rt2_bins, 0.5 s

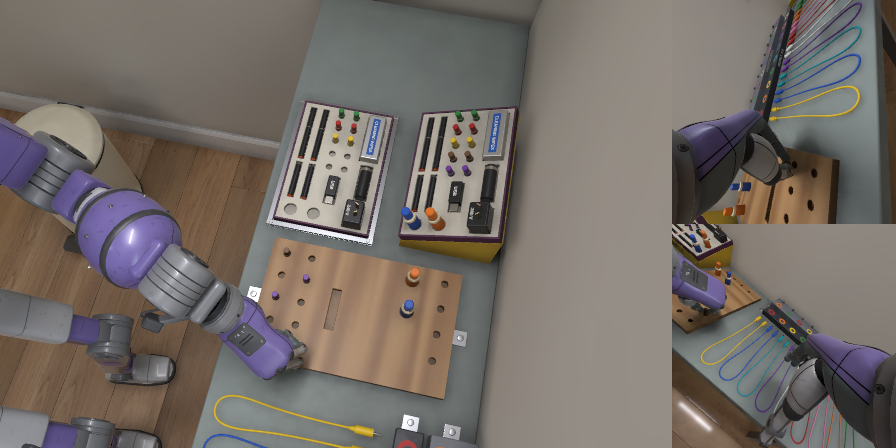R 362 -192 129, -10 0 -99, 99 0 -10, 96, tips 15 -12 123, 21 106 124, 4 106 125, -13 107 122. L 474 43 22, 33 27 -90, -63 77 0, 0, tips 15 -37 124, 16 -56 126, 7 -44 72, -10 -40 64. Base. Camera 572 -119 914, -4 37 -93, 100 7 -2

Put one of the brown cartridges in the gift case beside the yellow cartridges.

0 128 128 128 128 128 128 0 128 128 128 128 128 128 128 128 128 128 128 128 142 196 147 118 141 136 255 128 128 128 128 128 128 128 128 126 128 128 126 128 128 128
